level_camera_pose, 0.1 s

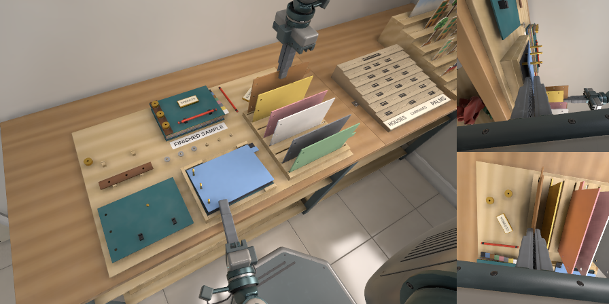R 198 520 627, 0 100 0, 47 0 -88, 2. L 26 641 235, -22 11 97, -6 -99 10, 6. Base. Camera 695, 5 84 53, 100 -6 0
R550630407500600500547500412002 L507660309478511597494401510006 B500500500

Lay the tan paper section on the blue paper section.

R550611407500600500547500412000 L509660306478511597494401510008
